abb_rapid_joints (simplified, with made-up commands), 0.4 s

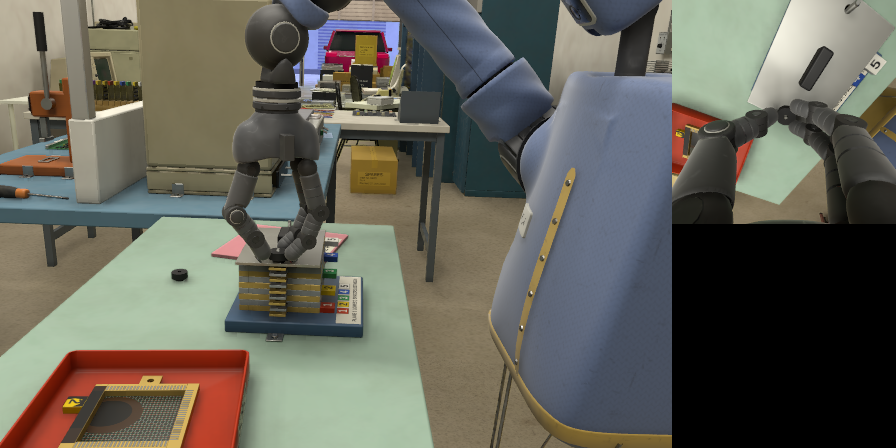R joints 140 14 -109 122 -58 37 -2, 528 80 122, 1 0 -100, -92 -39 -1, 14, tips 0 -19 176, 15 17 177, -15 17 177. Torso joints 462. Base. Camera 455 829 379, -1 -96 -29, -100 0 3
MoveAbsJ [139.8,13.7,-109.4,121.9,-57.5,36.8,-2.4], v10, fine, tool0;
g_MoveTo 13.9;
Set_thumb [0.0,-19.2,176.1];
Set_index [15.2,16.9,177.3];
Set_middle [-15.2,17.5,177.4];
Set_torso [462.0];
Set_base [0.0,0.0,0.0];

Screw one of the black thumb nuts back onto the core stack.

MoveAbsJ [137.0,14.7,-106.3,121.9,-61.7,35.9,42.3], v40, fine, tool0;
g_MoveTo 0.0;
Set_thumb [0.0,-14.8,175.1];
Set_index [15.2,14.9,176.8];
Set_middle [-15.2,14.6,176.5];
Set_base [0.0,0.1,0.0];
